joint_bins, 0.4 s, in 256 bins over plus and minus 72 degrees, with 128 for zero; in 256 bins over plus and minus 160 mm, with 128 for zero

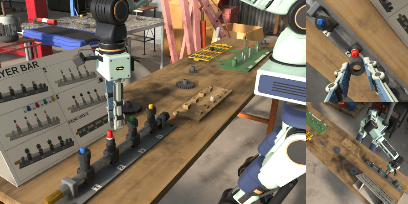R joints -25 64 59 75 -54 70 -154, 365 502 148, 0 0 -100, 86 -50 -1, 30. Torso joints 379. Base. Camera -115 1066 528, 49 -77 -41, -84 -54 1

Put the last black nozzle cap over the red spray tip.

124 133 127 119 127 130 122 0 128 128 128 128
